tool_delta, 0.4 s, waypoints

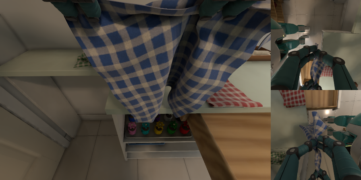R 81 5 130, 0 100 -5, 0 -5 -100, 0, tips 0 -5 143, 12 6 145, -12 7 145. L -53 7 130, -1 100 -6, 0 6 100, 0, tips 0 5 143, 12 -4 145, -12 -5 145. Base. Head 0 44. Camera 1044, 0 69 72, 100 0 0

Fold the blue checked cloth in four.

R500506521496500500500t500515492i500487494m500487494 L500495521504500500500t500486492i500511495m500512494 B500500500
